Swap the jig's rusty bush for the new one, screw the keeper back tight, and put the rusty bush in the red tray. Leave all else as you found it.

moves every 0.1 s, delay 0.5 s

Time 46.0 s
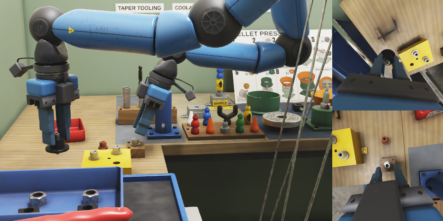C515 R483593538460592494485500599037e585540554 L444577473500600500559500581029e523514458

R495510498
R496508499
R498505500
R500502500500499500463
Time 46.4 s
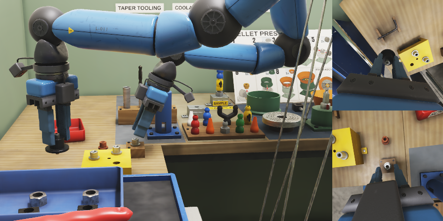C515 R482595538460592494484500599037e584540554 L444577473500600500559500581029e523514458

hold
hold
hold
hold
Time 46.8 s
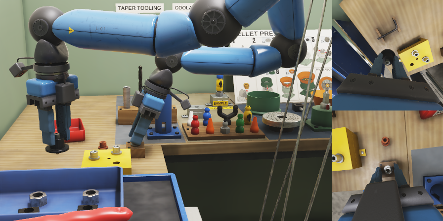C515 R480599537460592494484500599037e582541553 L444577473500600500559500581029e523514458

hold
R500498500
R500492500
R500484500
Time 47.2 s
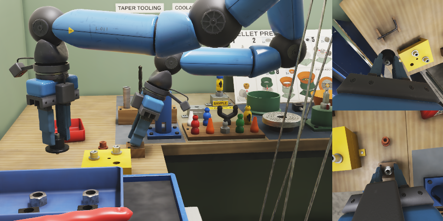C515 R479600537460592494484500599028e582541553 L444577473500600500559500581029e523514458

R501477500
R501470499
R500460495500499500500
R498455488500497500500
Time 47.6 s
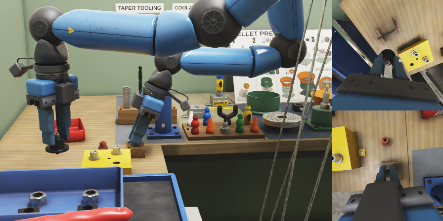C515 R479599537460592494484500599016e582541553 L444577473500600500559500581029e523514458

R495468470500493499500
R492485451500488499500
R491496442500485500500
R491501440500484500500
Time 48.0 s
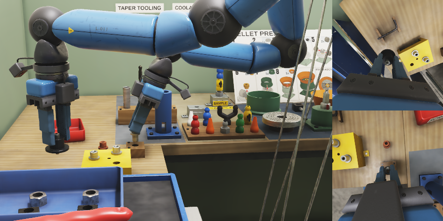C515 R480590537460592494484500599016e582541553 L444577473500600500559500581029e523514458

R491503440499484500500
R492504442499485500500
R494510454499488500500
R496516467499492501500
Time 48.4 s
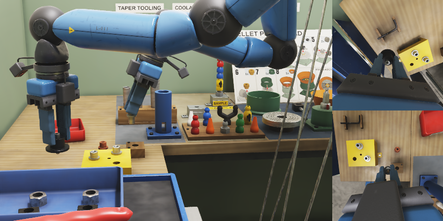C515 R478576525462592490473500596016e574542553 L444577473500600500559500581029e523514458

R498519483499495501500
R499517495
R500511501
R501504501
